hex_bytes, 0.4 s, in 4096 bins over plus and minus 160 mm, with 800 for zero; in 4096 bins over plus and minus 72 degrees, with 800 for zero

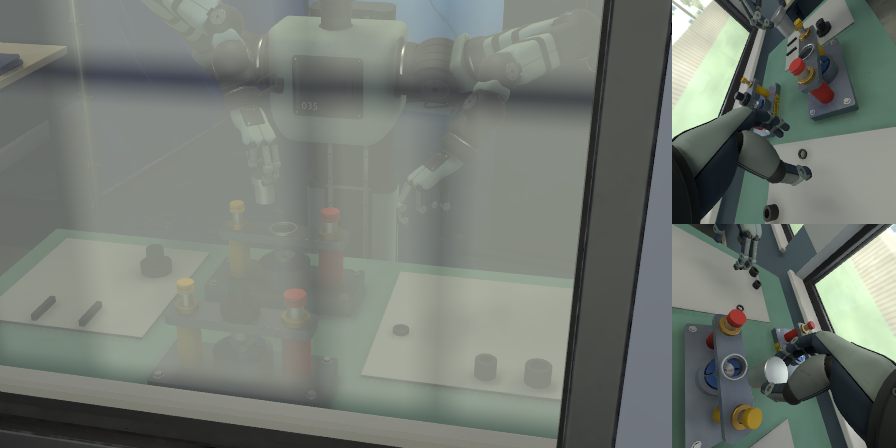R -130 615 1555, 0 100 1, 42 1 -91, 35, tips 13 15 104, 20 62 105, 5 63 105, -8 36 47. L 145 672 1499, 0 100 0, 92 0 39, 56, tips 12 -5 105, 20 -73 105, 5 -73 105, -9 -34 55. Base. Camera 844, 0 42 91, 100 1 0

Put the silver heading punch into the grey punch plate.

92A8809A88017FB7DBBFA8008008008008008008008008008008008007FC8048028008008004DA800800800800800800800800800800800800800800800
